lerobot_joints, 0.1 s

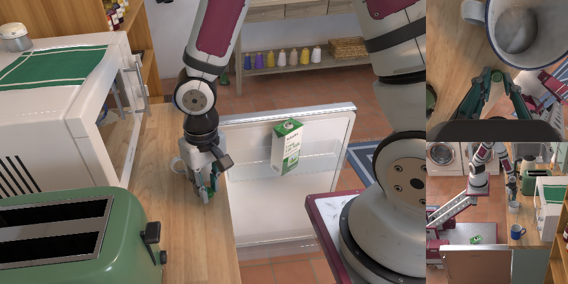R joints 56 27 25 136 -30 22 54, 522 -197 945, 1 0 -100, -86 -51 -1, 25. Torso joints 468. Camera 509 240 1421, -2 -78 -62, -99 8 -7
{"j1.pos": 55.7, "j2.pos": 26.8, "j3.pos": 24.9, "j4.pos": 135.7, "j5.pos": -29.7, "j6.pos": 22.1, "j7.pos": 53.7, "grip.pos": 21, "t1.pos": 468.3}

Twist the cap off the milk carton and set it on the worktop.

{"j1.pos": 56.1, "j2.pos": 26.7, "j3.pos": 25.3, "j4.pos": 135.7, "j5.pos": -30.0, "j6.pos": 22.2, "j7.pos": 53.9, "grip.pos": 1, "t1.pos": 467.7}
